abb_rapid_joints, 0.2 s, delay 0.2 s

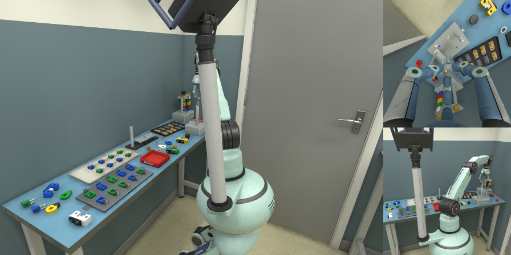R joints 59 41 45 8 89 -77, 334 -526 251, 0 0 -100, 95 31 0, 20, tips 0 -16 145, 17 10 146, -17 10 146. Torso joints 244. Base. Camera -297 813 597, 42 -83 -36, -89 -46 3
MoveAbsJ [58.8,40.7,45.3,8.0,89.2,-76.7], vmax, fine, tool0;
g_MoveTo 20.4;
Set_thumb [0.0,-15.8,145.3];
Set_index [17.0,9.7,145.9];
Set_middle [-16.6,9.9,146.1];
Set_torso [243.9];
Set_base [0.0,0.0,0.0];

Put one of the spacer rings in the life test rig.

MoveAbsJ [59.0,38.6,52.4,9.3,83.9,-77.7], vmax, fine, tool0;
g_MoveTo 5.5;
Set_thumb [0.0,-8.7,141.3];
Set_index [-6.0,2.6,132.9];
Set_middle [6.3,3.7,133.1];
Set_base [-0.1,0.2,0.0];
